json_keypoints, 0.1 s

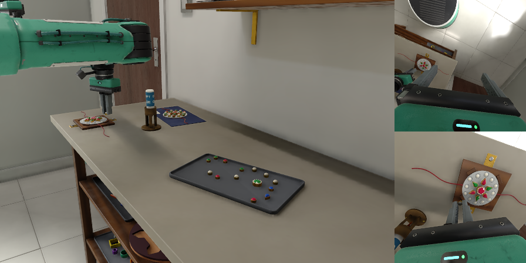R 602 103 853, -1 -1 -100, -19 98 0, 11. L 427 391 1112, 0 0 -100, 0 100 0, 110. Base. Camera -57 -948 1174, 70 64 -32, 67 -74 0
{"right": {"points": [603.2, 103.7, 972.9, 605.2, 87.7, 853.0, 599.2, 118.2, 852.8]}, "left": {"points": [426.9, 391.6, 1231.5, 426.6, 456.5, 1111.5, 426.8, 326.5, 1111.6]}, "base": [0.0, 0.0, 0.000]}

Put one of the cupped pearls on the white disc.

{"right": {"points": [609.9, 153.6, 970.8, 613.8, 138.5, 850.9, 606.7, 166.7, 850.6]}, "left": {"points": [426.8, 391.5, 1231.5, 426.6, 456.4, 1111.4, 426.7, 326.4, 1111.5]}, "base": [0.1, -0.2, 0.000]}
